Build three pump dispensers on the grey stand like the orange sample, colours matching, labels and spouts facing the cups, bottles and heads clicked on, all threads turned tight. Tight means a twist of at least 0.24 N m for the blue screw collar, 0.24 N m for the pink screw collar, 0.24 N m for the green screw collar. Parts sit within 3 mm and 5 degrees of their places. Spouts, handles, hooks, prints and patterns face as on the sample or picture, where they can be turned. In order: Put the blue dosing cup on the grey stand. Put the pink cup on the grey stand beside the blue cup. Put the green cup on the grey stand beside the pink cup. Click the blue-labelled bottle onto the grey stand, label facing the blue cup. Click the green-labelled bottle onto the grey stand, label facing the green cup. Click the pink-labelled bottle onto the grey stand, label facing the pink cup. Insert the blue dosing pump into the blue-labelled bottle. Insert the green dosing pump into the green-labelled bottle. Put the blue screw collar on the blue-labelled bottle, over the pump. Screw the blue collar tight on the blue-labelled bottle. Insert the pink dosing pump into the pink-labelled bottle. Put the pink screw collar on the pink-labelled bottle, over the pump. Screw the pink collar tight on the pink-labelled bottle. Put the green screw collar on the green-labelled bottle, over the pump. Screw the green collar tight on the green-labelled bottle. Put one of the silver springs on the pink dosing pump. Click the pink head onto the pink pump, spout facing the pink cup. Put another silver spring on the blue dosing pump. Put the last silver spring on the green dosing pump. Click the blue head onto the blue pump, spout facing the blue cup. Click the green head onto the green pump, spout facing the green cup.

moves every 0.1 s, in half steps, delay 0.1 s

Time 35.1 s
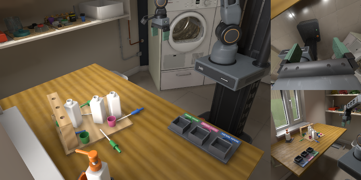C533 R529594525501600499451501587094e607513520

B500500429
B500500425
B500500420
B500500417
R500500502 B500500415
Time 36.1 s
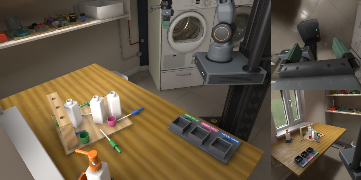C533 R546594584500600499507501600094e608514536

B500500419
B500500423
B500500429
B500500434
B500500440
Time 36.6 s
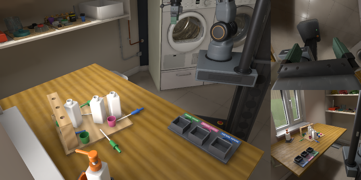C533 R565594607500600499534501594094e612514544

R500500498 B500500446
B500500454
B500500462
R498500500 B500500470
B500500479
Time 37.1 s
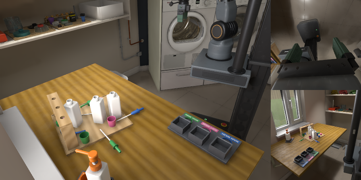C533 R580594617500600499550501587094e616513548

B500500487
B500500496
B503500505
B507500514
R498500500 B512500524
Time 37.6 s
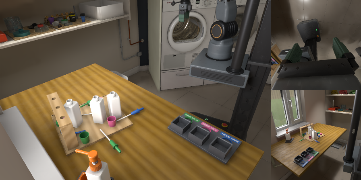C533 R582594619500600499552501586094e616513549

R496500500 B515500532
B520501540
B524501547
R498500500 B528501554
B530502560
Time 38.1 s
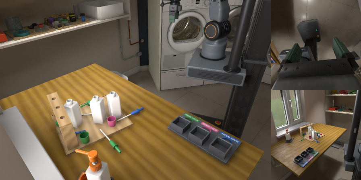C533 R561594616500600499540501592094e606513550

B534502567
R498500498 B537503572
B539503575
B541503580
B543503581
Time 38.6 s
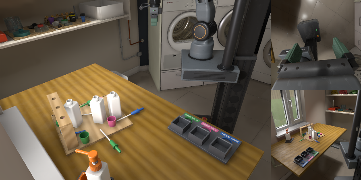C533 R524594601500600499515501599094e585513550

R498500500500498500500 B544504585
B544504587
B544504586
B544504584
B544504584
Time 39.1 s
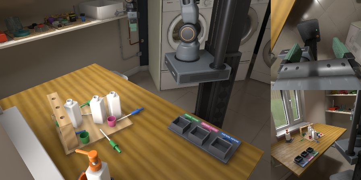C533 R485594572500600499484501599094e560513542

B543504582
B541504578
B539503574
B536503569
B534503564
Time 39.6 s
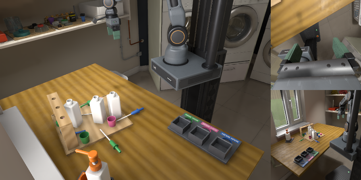C533 R459594535501600499456501590094e538513527

B531503560
B527502551
R500500502 B523502543
B519502537
B516501530
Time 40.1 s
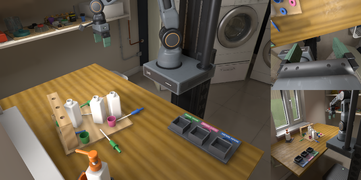C533 R448594507501600500439501579094e526513514

R500500502500502500500 B511501521
B507501513
hold
hold
hold
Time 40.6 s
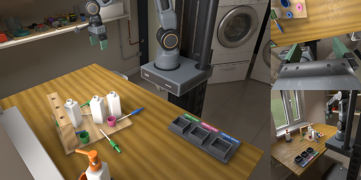C533 R445594499501600500436501577094e523514508

hold
hold
R501516486 B500500500
R500534468500500500464
R499558444500498500500
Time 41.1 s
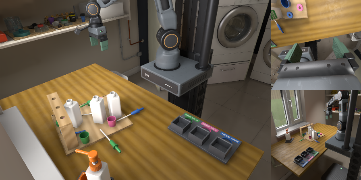C533 R445596497501600500436501577094e522514508

R500574428
R503588416500496500500
R503590412
R503592410498496500500
R501592412498496500500
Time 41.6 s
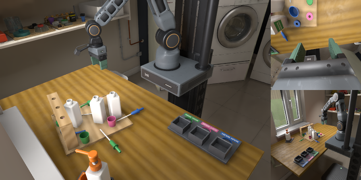C533 R445616477501600500434500575067e511517502

R501594410498496500500
R501592412500496502500
R502594418500496502500
R502592430498496500500
R501578452
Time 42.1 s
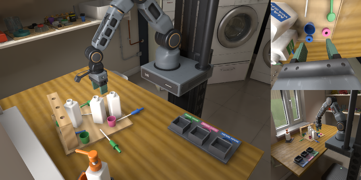C533 R446640456501600501431500573058e497528487

R499556474
R498530492
hold
hold
hold
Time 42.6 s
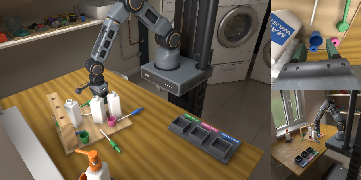C533 R446651451501600500431501572058e491536480

R498512500
R498526502500500500497
R498530502
R498526500
R500514500
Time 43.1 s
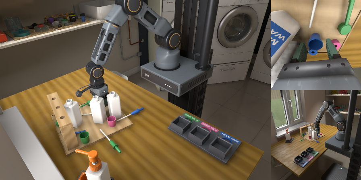C533 R445655451501600500431501572057e489538479

R500506500500500500497
hold
R500500500500500502497
hold
R500498500500500500497
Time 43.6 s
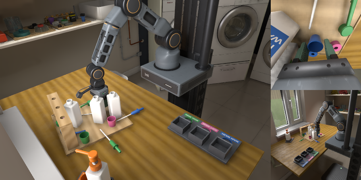C533 R445657451500600500431500572049e488539478

hold
R500500500500500500497
hold
R500500500500500500497
hold
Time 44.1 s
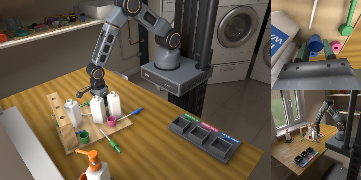C533 R445656451501600500431500572041e488539478

R500500500500500500497
hold
hold
R500478500
R500452500
R500414500
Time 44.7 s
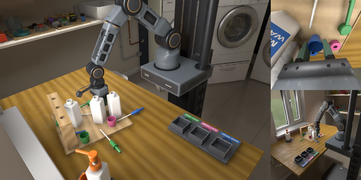C533 R445654451501600500431501572040e489539479

R500388500
R500372498
R506376496
R525394487
R549420477
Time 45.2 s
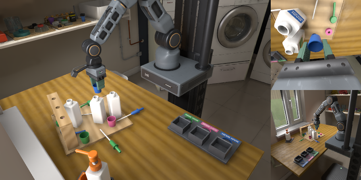C533 R446625450500600500431501572040e501525487

R580450462
R605474450
R619496444
R621512442
R621522442
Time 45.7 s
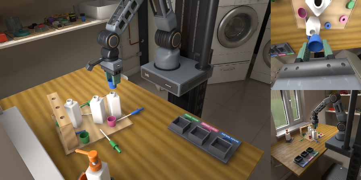C533 R471616439500600500431500572040e517518489

R621528442
R623530443
R621530442
R621530442
R621530442
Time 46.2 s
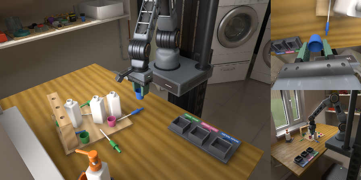C533 R502623425500600501431499572040e526517484

R621530442
R621532442
R621532442
R623530441
R621530440
